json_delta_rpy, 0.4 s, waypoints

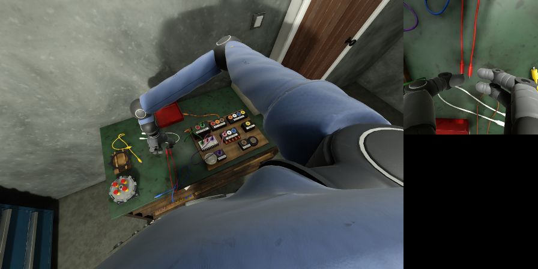R 607 9 875, -1 -7 -100, 9 99 -7, 22, tips 0 -23 158, 15 22 160, -15 22 160. Base. Head -24 58. Camera 121 -34 1743, 48 -21 -85, -40 -92 0

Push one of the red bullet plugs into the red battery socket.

{"arm": {"position": {"x": -14.1, "y": 2.2, "z": -46.1}, "rotation": {"roll": -5.7, "pitch": 0.2, "yaw": -1.8}, "thumb": {"thumb_x": 0.0, "thumb_y": -0.1, "thumb_z": 0.0}, "index": {"index_x": 0.0, "index_y": -0.5, "index_z": -0.1}, "middle": {"middle_x": 0.0, "middle_y": 0.1, "middle_z": -0.1}}, "base": {"forward": 0.0, "left": -0.2, "turn_left": -0.1}}
